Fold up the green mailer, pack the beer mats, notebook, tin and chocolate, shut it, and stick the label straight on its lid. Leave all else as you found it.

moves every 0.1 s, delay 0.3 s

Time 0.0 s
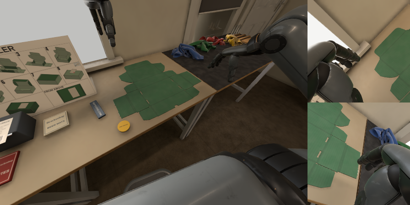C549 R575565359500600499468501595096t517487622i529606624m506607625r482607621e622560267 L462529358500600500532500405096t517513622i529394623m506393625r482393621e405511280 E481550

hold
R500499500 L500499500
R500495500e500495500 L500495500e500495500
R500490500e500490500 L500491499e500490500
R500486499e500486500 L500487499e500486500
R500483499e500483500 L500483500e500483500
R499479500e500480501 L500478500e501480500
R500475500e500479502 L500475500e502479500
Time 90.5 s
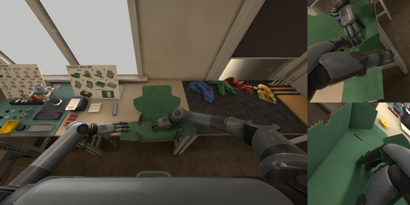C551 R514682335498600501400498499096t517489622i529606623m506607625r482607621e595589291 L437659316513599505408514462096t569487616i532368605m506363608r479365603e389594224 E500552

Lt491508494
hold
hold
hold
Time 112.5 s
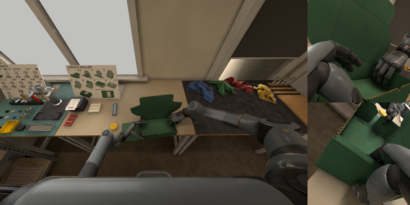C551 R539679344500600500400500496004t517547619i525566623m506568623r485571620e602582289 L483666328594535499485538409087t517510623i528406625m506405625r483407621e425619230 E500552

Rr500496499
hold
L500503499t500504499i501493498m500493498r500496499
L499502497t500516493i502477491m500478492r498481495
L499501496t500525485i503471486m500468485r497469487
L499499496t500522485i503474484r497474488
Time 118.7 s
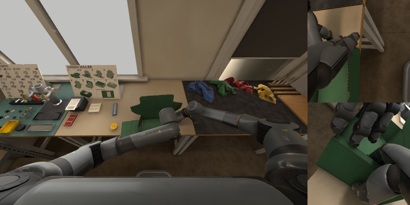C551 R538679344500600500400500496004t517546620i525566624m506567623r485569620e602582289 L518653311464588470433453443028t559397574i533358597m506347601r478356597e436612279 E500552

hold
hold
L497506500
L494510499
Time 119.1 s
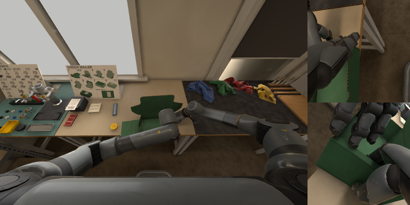C551 R539679344500600500400500496004t517546620i525565624m506567623r485568620e602583289 L518654311465589470433454442028t559397574i533358597m506347601r478356597e435612279 E500552

L492512499
L492513499498500502500
L494512500m500504504
Lm500505506
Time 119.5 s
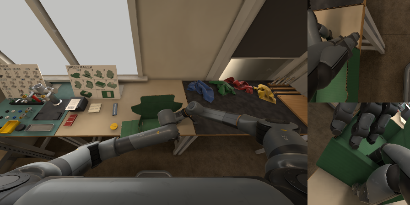C551 R539680344501600500400501496004t517546621i525565624m506567622r485568620e602583289 L517656311467590471432456442030t559397574i533358597m506344598r478356597e433613278 E500552

Lm500507508
Lm500506507
Rt504519491i499486495m500492496r500498500
R499498500t501506498i500495499m500497499r500499500 L495509500m500509510
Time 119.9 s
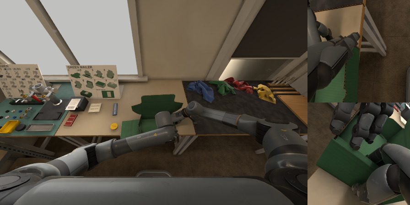C551 R539680344501600500400501496004t517546621i525565624m506566622r486568620e602583290 L516657311469591473430459442030t559397574i533358597m506342595r478356597e431613277 E500552

Rt500499500i500501500m500501500r500501500 L494510500m500509511
R499498500t500499500r500502500 L493511500m500510512
Rt500499499i500502500m500502500r500503500 L493512500m500511513
Rt501499499i500503500m500503500r500503500 Lm500512514
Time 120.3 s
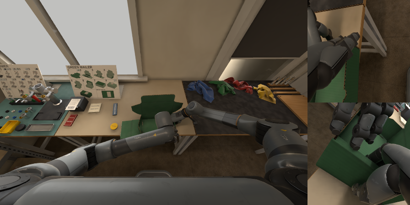C551 R538680344500600500400500496005t517544621i525565624m506567622r486568620e602583290 L516657311469591474430459441030t559397574i533358597m506343595r478356597e431613277 E500552

Rt501499499i500503500 Lm500513515
Rt501499500m500501500r500500499 Lm500514516
Rt500499500i500499500m500498500r500498500 Lm500515517
Ri500498500m500496500r500497500 Lm500514515
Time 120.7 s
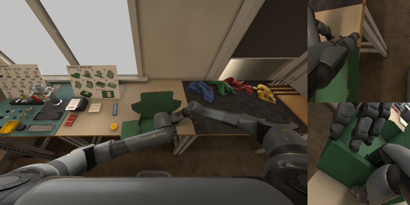C551 R538679344500600500400500496011t517541621i525568624m506569622r485571620e602582290 L515658312469592474430460441031t559397574i533358597m506342594r478356597e430613276 E500552

Rt500492501i500498500r500497501 Lm500514516
Rt500489502m500498501 Lm500515516
R500502502m500499501 Lm500516517
Lm500518519
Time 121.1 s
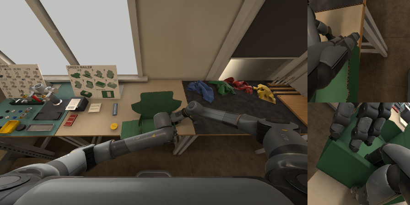C551 R538679344500600500400500496012t517539621i525567624m506567623r485569620e602582290 L515658312470592474429460441030t559397574i533358597m506343596r478356597e430613276 E500552

Rm500499501 Lm500519519
Lm500520520
Lm500521520
Rt500493501i500505501m500506500r500505500 L496506500
R499500501t500486501i501511501m500513500r499511500 L501498501m500521520
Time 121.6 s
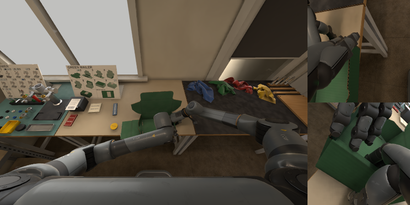C551 R538679344500600500400500496021t517530623i525567624m506567625r486568621e601583290 L515658312470592475429461441030t559397574i533358597m506343597r478356597e430613276 E500552

R497497501t500486501i501512501m500514500r499511500 L503489500m500522520
R497491500t500490500i501508500m500508500 L503483499m500515513
R497483500 L495478499499500501500m500492493
R498476499500499500500 L476484495503502497500m500486488
R498472500500498500500 L458492490505504493500m500487488
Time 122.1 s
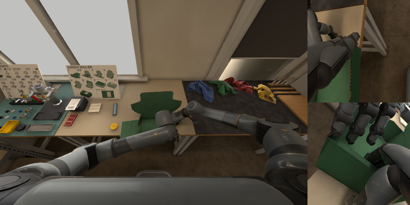C551 R537678344500600500400500496045t517517624i526578625m506579625r485578621e602581289 L516654311467590471432456442020t559397574i533358597m506363616r478356597e433612278 E500552

R497472500500498500500t500499500 L448498488507505490500m500492492
R498473500 L444502487508506489500
R501474499499499499500 L445505487508506489500
R505478497499502498500 L448508485507505490500
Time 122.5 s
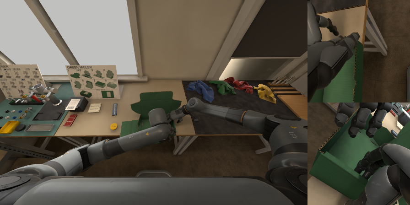C551 R536666344500600500400500494050t517514624i527580625m506580625r484580621e606575290 L501649308474594479425467442027t558397574i533358597m506349603r478356597e415611268 E500552

R509483493500506496500 L449514484506505491500
R512485491500508494500 L450517483506506491500
R512485490499508494500 L450518483506506491500
R512486490499508494500 L450519483505505491500
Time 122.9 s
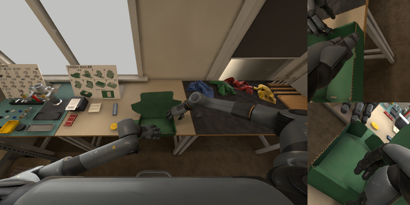C551 R538657343503600500400503496050t517514624i527580625m506580625r484580621e610567289 L481651303487599490418484446028t558397574i533358597m506347601r478356597e389597246 E500552

R512486490499508493500 L450519484505505491500
R511487492499508494500 L453517485505505491500
R510488493499507495500 L458516486504505492500
R510490493499506495500 L463514488504504493500
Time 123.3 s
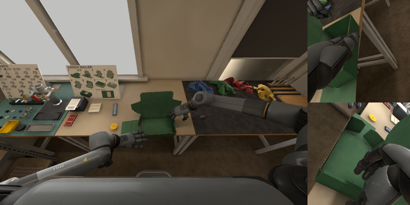C551 R544651339512599499401513509050t517514624i527580625m506580625r484580621e615557286 L460659297501600499412500452028t558397574i533358597m506347601r478356597e375572234 E500552

R506493496500504497500 L475508495
L490503499
R500500499
hold
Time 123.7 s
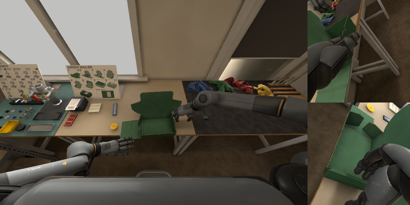C551 R548646335520598496404520519050t517514624i527580625m506580625r484580621e617551283 L443665291512599506410514458028t558397574i533358597m506347601r478356597e371554242 E500552

hold
hold
hold
R500499499 L501499500
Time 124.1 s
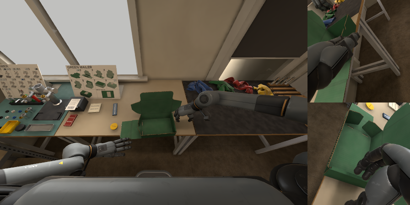C551 R548645335520598496404520519050t517514624i527580625m506580625r484580621e617551283 L442666291513599505410514458028t558397574i533358597m506347601r478356597e370554242 E500552

R500499498
L500500499
hold
hold
Rt503501500i500503500
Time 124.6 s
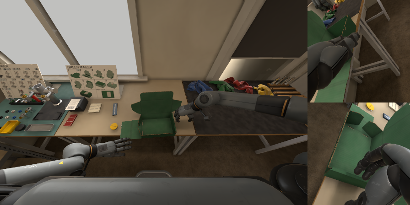C551 R548645335520598496404520519050t517514624i527580625m506580625r484580621e617551283 L443666291513599505410514458028t558397574i533358597m506347601r478356597e370554242 E500552

Rt527515499i501515499m500509502r500504501
Rt549538488i504535493m500532501r499516500
Rt550558471i505550480m500554491r497538496
R500500500t523568457i505541478m500553482r495549485
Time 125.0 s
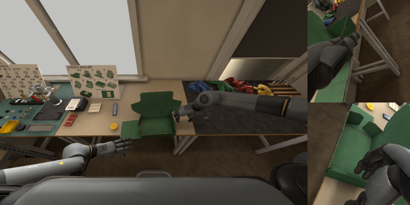C551 R548645335520598496404520519051t534521624i527590624m506586626r484582621e617551283 L442666291513599505410514458028t558397574i533358597m506347601r478356597e371554241 E500552

Rt493555462m500534482r496540481
Rt484532478i501509492m500515489r498522485
Rt489512492i501507493m500509491r499510492
Rt495504497m500507493r499507493
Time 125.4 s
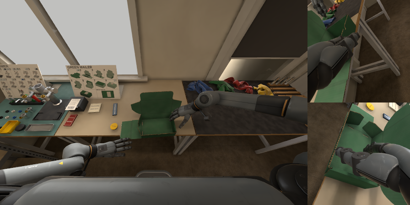C551 R548645335520598496404520519034t573589583i532636604m506643612r480631609e617551283 L442666291513599505410514458028t558397574i533358597m506347601r478356597e371554242 E500552

R495502498499503497500t499501499r499505495
R484506494497508493500t496502499
R475508491495512489500m500500499
R472509491495514487500m500501499
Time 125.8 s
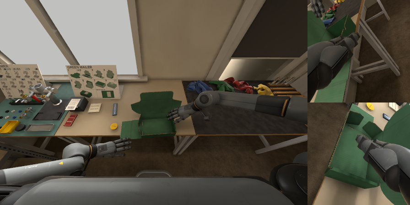C551 R547646334522598495405522521030t561602575i533642597m506653602r478643599e616550284 L442666291512599505410514458028t558397574i533358597m506347601r478356597e370554242 E500552

R474515493497512489500m500500499
R478528496498508494500e474515526
R482540499499504497500e475523521
R484547502e476528516
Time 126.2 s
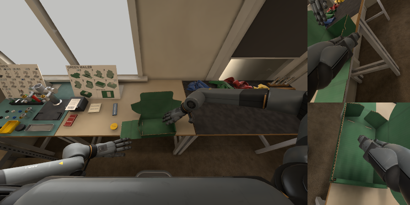C551 R537650331536592484415540536029t558603574i533643597m506654601r478644597e607552296 L443666291513599505410514458028t558397574i533358597m506347601r478356597e371554241 E500552

R487545502
R492535502
R496524500
R499518499
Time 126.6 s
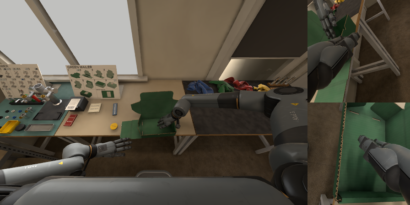C551 R530671331539590482418543538028t558603574i533643597m506653601r478644597e596563304 L442665291512599505410513458028t558397574i533358597m506347601r478356597e370554241 E500552

R500513500
R501506500m500499502
Rm500499502
hold
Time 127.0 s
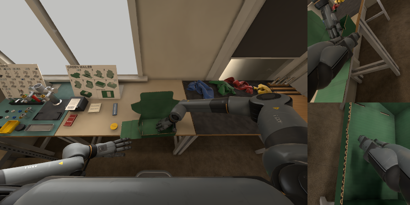C551 R529677332538591483417541538029t558603574i533643597m506654600r478644597e593568305 L442665291512599505410514458028t558397574i533358597m506347601r478356597e370554242 E500552

R501503500m500498503
R501504500498501498500m500498503
Rm500498502
R501505500m500497503 L500500501
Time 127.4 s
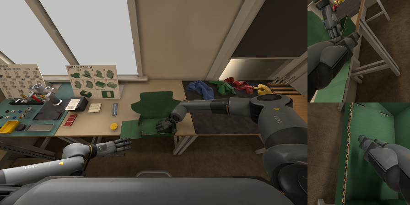C551 R529677331536592484417540539029t558603574i533643597m506654600r478644597e594568304 L442665291513599505410514458028t558397574i533358597m506347601r478356597e370554242 E500552

R501506501
hold
R502506500
hold
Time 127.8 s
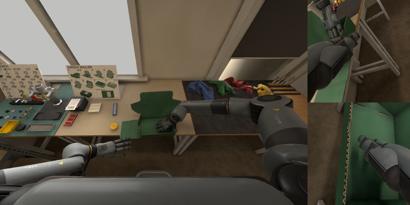C551 R529678332535592484417539539029t558603574i533643597m506654600r478644597e594569304 L442665291512599505410514458028t558397574i533358597m506347601r478356597e370554242 E500552

hold
Rm500497504
hold
Rm500496504
Rm500497503 L500501502
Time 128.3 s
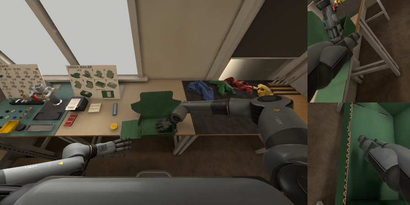C551 R529678332535592484416538539029t558603574i533643597m506654601r478644597e594569304 L442665291512599505410514458028t558397574i533358597m506347601r478356597e370554242 E500552

R501506500m500496504 L501503505501501501500
R501507500 L502506510502502502500
L503509515502503504500e502519496
Rm500496505 L505512521502504506500e504529492
L504513524502505507500e508537489
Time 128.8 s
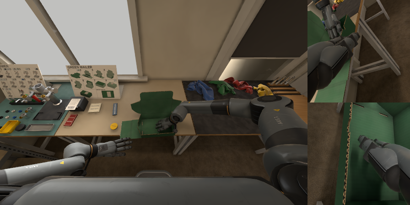C551 R528678332534593484416538539028t558603574i533643597m506653601r478644597e594569304 L443667293511599507409513460028t558397574i533358597m506347601r478356597e371556242 E500552

L502512526502505507500e511540486
L498511524501504507500e515541483
L495509521499503506500e519542481
L492507516497503503500e523540480
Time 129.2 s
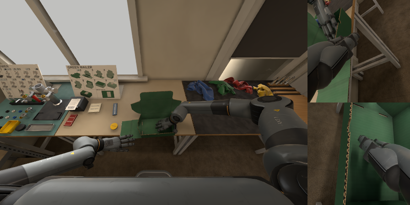C551 R528678332534593485416537540028t558603574i533643597m506653601r478644597e594569304 L444672302502600510406505467028t558397574i533358597m506347601r478356597e374572238 E500552

L490507509496503501500e525536480
R502507500 L489506503495502500500e525531482
L490505499495502499500e522525484
L492504497496502498500e518518488
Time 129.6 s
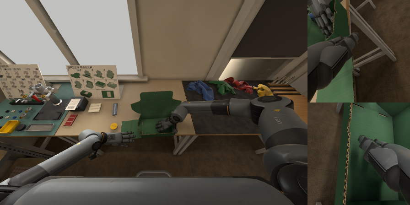C551 R528678332534593485416537540028t558603574i533643597m506653601r478644597e594569304 L440676309497600506404499472028t558397574i533358597m506347601r478356597e383589230 E500552

L494503498497501498500e513512492
L496502499e507506496
L499501501499500500500e502502499
Rm500496505 L500500502
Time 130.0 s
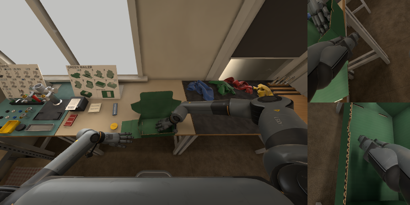C551 R528678332534593485416537540028t558603574i533643597m506653601r478644597e594569304 L438677307500600501403500475028t558397574i533358597m506347601r478356597e391597224 E500552

hold
hold
hold
Rm500496504
L499501503
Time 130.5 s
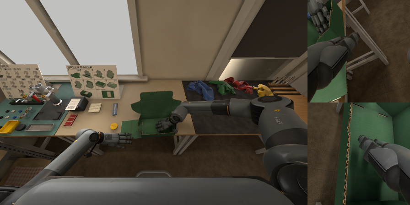C551 R528678332534593485416537540028t558603574i533643597m506653601r478644597e595569304 L437677307500600500403500475028t558397574i533358597m506347601r478356597e392598224 E500552

hold
hold
Rm500496505 L510508511499501500500
L520515521499502500500
R502507500 L521514526500504501500
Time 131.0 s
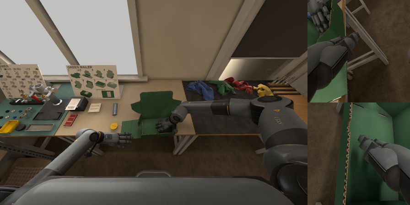C551 R528678332534593485416537540028t558603574i533643597m506653601r478644597e595569304 L437677307500600500403500475028t558397574i533358597m506347601r478356597e392598224 E500552

L517509528500505500500
L512503532500506500500
Rm500495505 L509498535500507500500
L513499534500508500500
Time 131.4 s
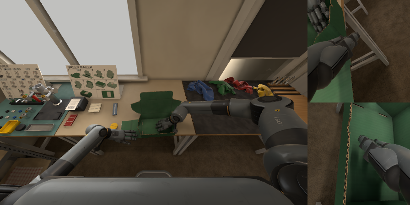C551 R528678332534593485416537540029t558603574i533643597m506653601r478644597e594569304 L445682317500600500402500480028t558397574i533358597m506347601r478356597e396604236 E500552

L520502530500508500500
L524503525500508500500
L525503522500509500500r500500501
R502507496m500494507 L525503513499509500500i500499499
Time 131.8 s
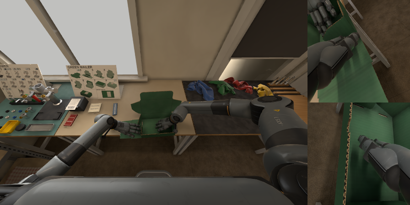C551 R529678333534593485416537540029t558603574i533643597m506654599r478644597e595569304 L453682332499600500400499494028t558397574i533358597m506347601r478355596e401607253 E500552

R502508496 L523502503499508500500r500502503
L520503495499506500500i500498498r500503503
Rm500493509 L518502491500504500500r500504504
Rm500493509 L513502493t497499500r500500499
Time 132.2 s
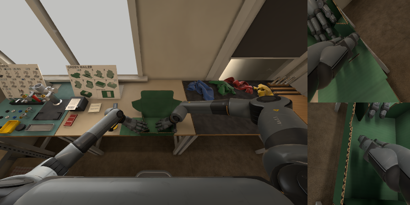C551 R528679332534593485417537541029t558603574i533643597m506655599r478644597e594569303 L463683335500600500400500508029t560398574i533358597m506347601r478356597e406609263 E500552

Rm500493508 L507502497r500499498
R502507499m500495506 Lt495498500r500498497
Rm500494507 Lt494498500
Rm500494506 Lt493497500r500499500
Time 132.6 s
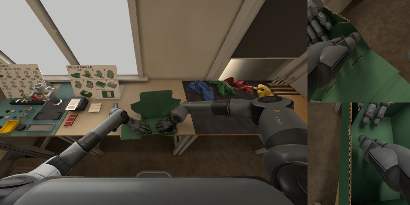C551 R529678332533593485416536541029t558603574i533643597m506653602r478644597e595569304 L466683334501600500401501512030t562398574i533357596m506347601r478357598e407609264 E500552

Rm500494506 Lt492497500r500500501
Rm500494506 Lt492497500i500501500r500499500
R503508498m500495504
Rm500496503 Lt491497500
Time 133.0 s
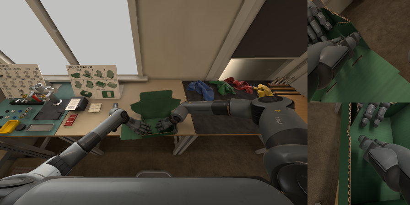C551 R528678333533593485416536540027t558603574i533643597m506651604r478644597e595569304 L467683334501600500401501512030t561398574i533357596m506347601r478356597e408610264 E500552

Lr500501501
R504508498m500497502 L498501503500495502500t491497500i500499499r500502502
Rm500497502 L488500510500489502500t490497500
Rm500498501 L483500516500486502500r500500499
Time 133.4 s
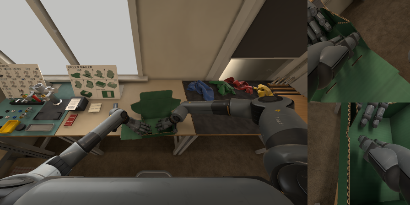C551 R528678333533593485416536541027t558603574i533643597m506651605r478644597e595569304 L467683333501600500401501512029t560398574i533358596m506347601r478355597e408609263 E500552

Rm500498500 L488500519500487501500t490497500i500499500
R502508494 L498501519499489501500t491497500r500499498
R502508494m500498500 L508502518499492501500t491497500i500501502r500499499
Rm500497501 L511502515500494501500t492498500i500501501
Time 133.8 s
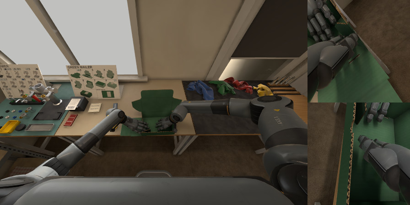C551 R529678333534593485417537542029t558603574i533643597m506654600r478644597e595569304 L461683337500600500400500499028t556396574i533357595m506347601r478357598e406609262 E500552

R502508496m500496504 L509501509t494498500
Rt499500500m500495506 Lt494498500r500499499
R500507496m500495507 Lt494498500i500500501
R500507496t501500500m500494508 Lr500498498
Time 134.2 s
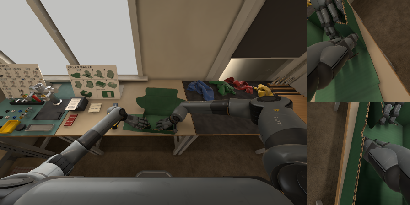C551 R529679333534593484417538542029t557603574i533643597m506655596r478644597e594570304 L463683342501600500400501494028t557396574i533357597m506347601r478356598e409610265 E500552

R501508496
Rm500494508 Lt495498500i500499499
Li500500499
Rm500494508 Li500499499
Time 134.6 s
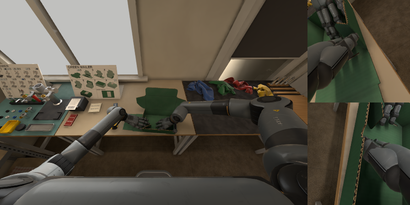C551 R529679333534593485417537542029t558603574i533643597m506655597r478644597e595570304 L463683342501600500400501494028t557396574i533358597m506347601r478355596e409610265 E500552

R501508495495496495500m500493509 L504501500499496502500t493498500
R502508493495494494500 L505501495499495502500
R503508490495493494500m500493509 L506502489499494502500t495498500i500502502
R503508488495493494500m500494508 L506502486499493502500t496499500i500503503
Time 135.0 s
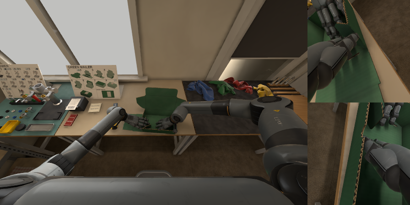C551 R529679333533593485417536542029t558603574i533643597m506655598r478644597e595570304 L463683342501600500400501493028t557396574i533357596m506347601r478355596e409610265 E500552

R502509488495492494500m500493509 L505501485500493502500i500502502r500501500
R502509488495492494500m500493508 L505501485500494502500i500499498
R502509487495492494500m500494507 L505502486500495502500t497499499r500501500
R502509488495492494500t502499499m500492508 L504502486500494502500i500498497
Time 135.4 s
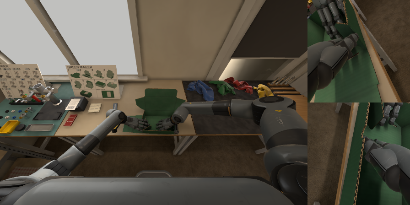C551 R530679331534593488415536538029t557604574i533643597m506655600r478644597e596569303 L464683336501600500401501486027t556396574i533359599m506347601r478355596e407611258 E500552

R503509488494492493500m500492508 L503502485500494502500t495498499r500500501e502503480
R503509487494492493500m500494506 L503501485500495502500i500499498r500500501e502503481
R503510487495492493500 L503501488500495502500t495498500i500499499
Rt505498500 Li500499499
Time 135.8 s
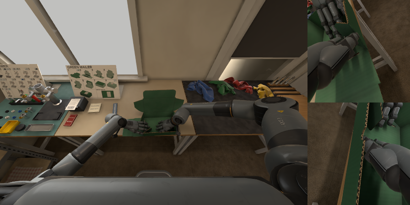C551 R530679329534594490412535533027t556604574i533643597m506652603r478644597e597569302 L465683330501600500402501480028t558397573i533358596m506347601r478356596e406611250 E500552

Rt506498500m500495504 Li500498498
R503510491m500495504 L501501500499499501500t495499501i500499499
Rt507498500m500496503 Li500500501
Rm500497502
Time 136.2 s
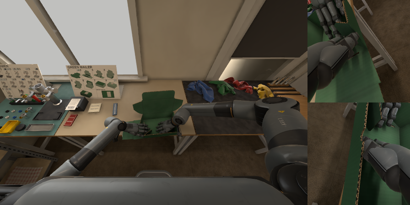C551 R530679329534594491411535530027t556604573i533643597m506652603r478644597e597569302 L465683327501600500403501477028t558396573i533356595m506347601r478356597e406612246 E500552

Rt504498501m500498501
R502510493m500499499 L493500497t495498500i500501501
R502510495m500499498 L482499492
Rm500499498 L472499491500501501500
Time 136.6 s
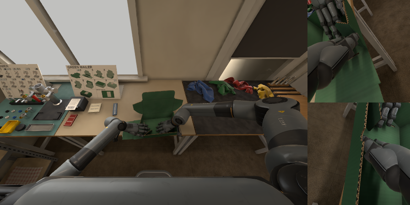C551 R530679328534594491411535530027t557604574i533643597m506652603r478644597e597569302 L465683327501600499403501477029t558397574i533356596m506347601r478356597e406612247 E500552

Rm500498500 L467500492500503500500t503501500
Rm500497502 L466500498500503500500
Rt505499499m500496504 L469499502500503500500t503501500
Rm500496506 L479499510500503501500t502501500
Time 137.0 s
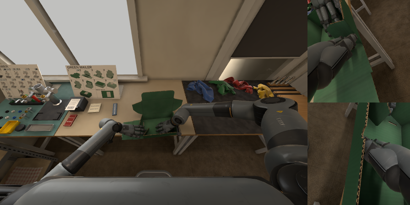C551 R530679328535593490411537528029t557603574i533643597m506655595r478644597e596569302 L454682323500600500402500478027t554395574i533357597m506347601r478356597e400608243 E500552

Rm500496507r500501499 L491500517500503501500
R501506497t505498500m500495508 L497501520499502500500
Rt506498500m500495508r500499500 L498500520499502500500
Rm500494508r500500499 L498500514
